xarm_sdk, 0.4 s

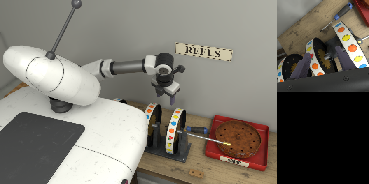R 652 -131 271, 29 6 -96, -36 -92 -16, 60. Base. Camera -238 -374 1009, 74 30 -60, 34 -94 -6
arm.set_servo_cartesian([651.9, -131.3, 271.1, -170.4, -14.2, -23.6])
arm.set_gripper_position(464)
base.move(0.0, 0.0, 0.0)

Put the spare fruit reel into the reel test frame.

arm.set_servo_cartesian([637.4, -0.8, 270.0, -176.9, -7.4, -12.2])
base.move(0.0, -0.1, 0.0)
